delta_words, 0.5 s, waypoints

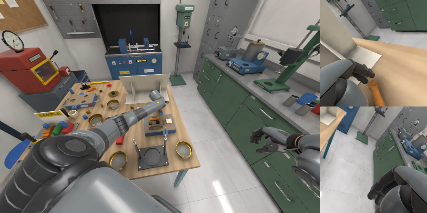R 408 430 206, 0 100 0, 25 0 97, 26, tips 16 26 124, 25 68 125, 6 68 124, -13 40 66. L 6 661 679, 0 100 0, -22 0 -98, 96, tips 16 12 122, 29 -106 123, 6 -107 125, -13 -40 67. Base. Head 29 44. Camera 1539, 0 70 71, 100 0 0

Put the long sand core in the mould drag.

R right 0t500500500i500500500m500500500r500500500 L down 7 tipaway 0t500500500i500500500m500500499r500500500 B500500500 E499500
